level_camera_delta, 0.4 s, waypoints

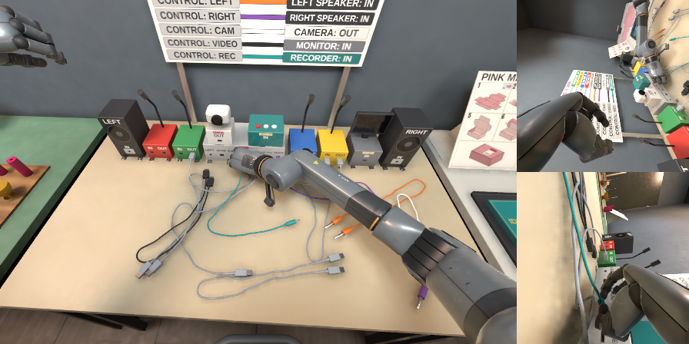R -49 569 522, -2 67 74, -96 -23 18, 0, tips 17 36 108, 25 58 110, 6 45 63, -14 43 57. L -394 199 444, 5 67 74, -95 26 -17, 11, tips 16 -27 124, 25 -65 125, 6 -43 75, -13 -40 67. Base. Head 0 50. Camera 600, 0 77 64, 100 0 0

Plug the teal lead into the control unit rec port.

R499500502500500500500t504519488i499480486m500500500r500500500 L500500500500500500501t500500500i500500500m500500500r500500499 B500500500
